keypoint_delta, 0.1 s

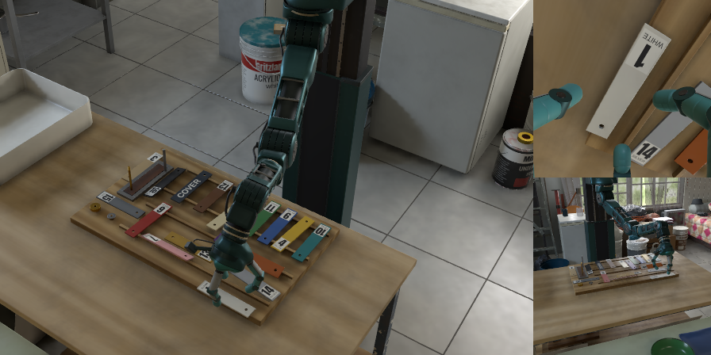R -44 1261 1121, 0 100 0, 58 0 81, 72, tips 0 -52 153, 36 21 149, -35 20 147. Base. Camera 1326, 2 64 77, 100 -3 0

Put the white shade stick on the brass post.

R501502503510500508490500492t500511495i496498493m504498493 B500500500
